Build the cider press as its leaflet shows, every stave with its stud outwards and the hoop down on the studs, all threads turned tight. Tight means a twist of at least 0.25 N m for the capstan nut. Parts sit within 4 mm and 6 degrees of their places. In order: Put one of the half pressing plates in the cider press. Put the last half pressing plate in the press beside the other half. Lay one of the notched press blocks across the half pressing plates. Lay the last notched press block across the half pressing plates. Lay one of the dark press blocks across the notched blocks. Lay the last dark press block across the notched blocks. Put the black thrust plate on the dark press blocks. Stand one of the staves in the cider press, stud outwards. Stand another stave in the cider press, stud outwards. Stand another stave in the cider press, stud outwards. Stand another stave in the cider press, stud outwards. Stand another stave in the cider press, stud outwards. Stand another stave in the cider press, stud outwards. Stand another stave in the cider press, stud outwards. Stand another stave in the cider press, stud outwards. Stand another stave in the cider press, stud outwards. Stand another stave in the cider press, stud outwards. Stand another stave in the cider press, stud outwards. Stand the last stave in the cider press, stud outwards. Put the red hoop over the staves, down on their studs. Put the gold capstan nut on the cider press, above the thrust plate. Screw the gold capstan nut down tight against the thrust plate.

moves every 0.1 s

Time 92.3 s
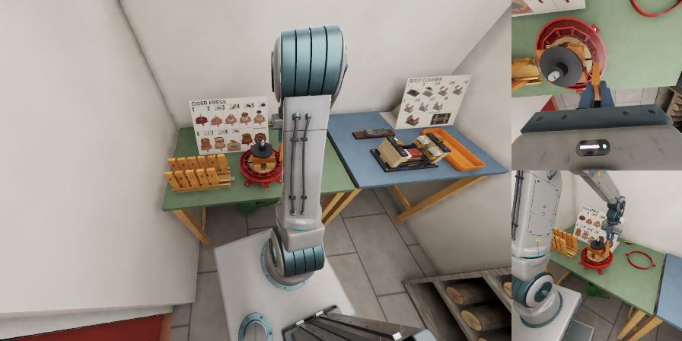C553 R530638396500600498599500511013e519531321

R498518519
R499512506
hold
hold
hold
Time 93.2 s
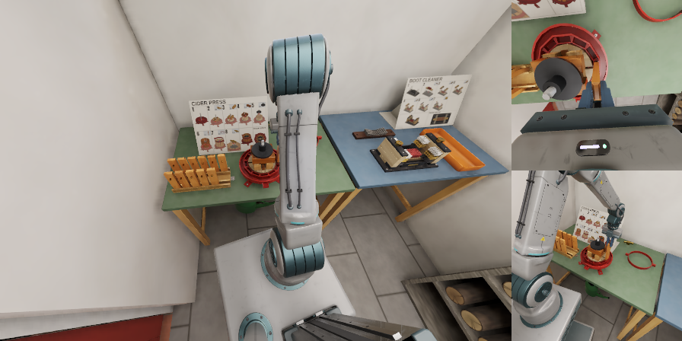C553 R529646398500600498599501511013e517536329

R500515500
R500513500
R500508500
hold
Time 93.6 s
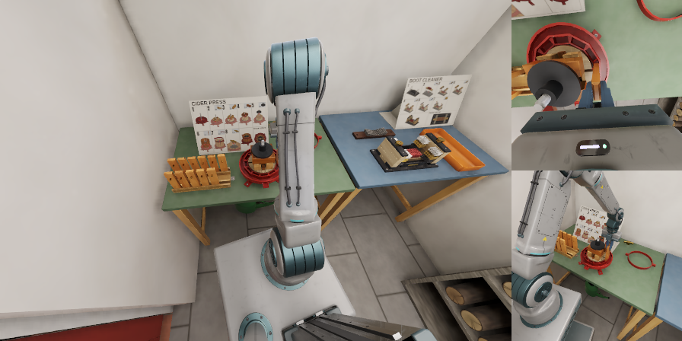C553 R529652398500600499599500511013e517537331

hold
R500500500
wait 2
R500500500
R500500500500500500512
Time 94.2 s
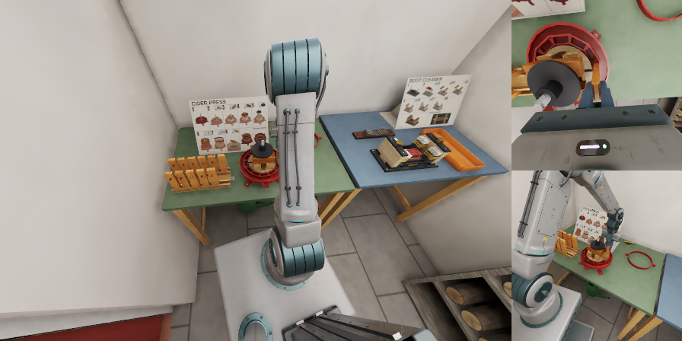C553 R529652398500600499599500511013e517537331

hold
hold
hold
hold
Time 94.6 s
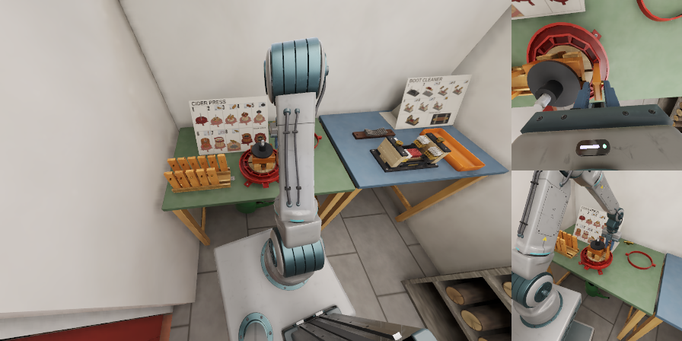C553 R529652398500600499599500511025e517537331

hold
R500489500
R499477499500501500500
R495463498500505500500
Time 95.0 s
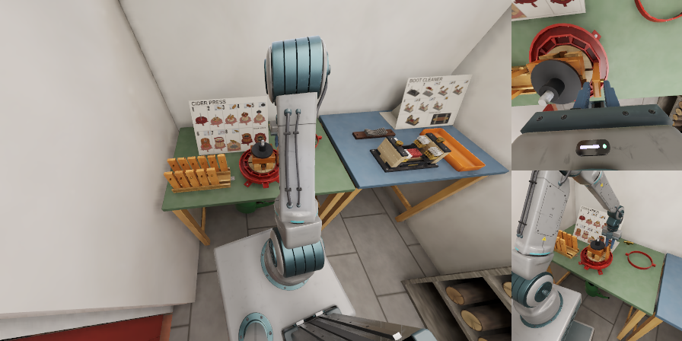C553 R529648398500600499599500511025e517536329

R489458498500510500500
R477462497500517500500
R465473494500525500507
R452487492500532500500
